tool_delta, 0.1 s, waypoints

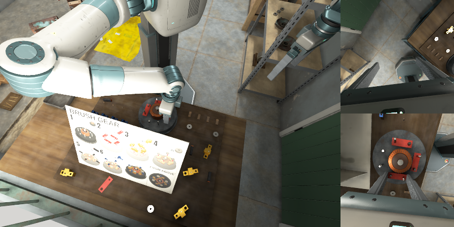R 15 662 310, -1 100 1, 29 -1 96, 63. L 460 471 423, 0 100 0, -85 0 -53, 128. Base. Camera 746, 3 90 43, 100 -3 0

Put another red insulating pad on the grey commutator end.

R500499510500500500490 L500501500500500500500 B500499500
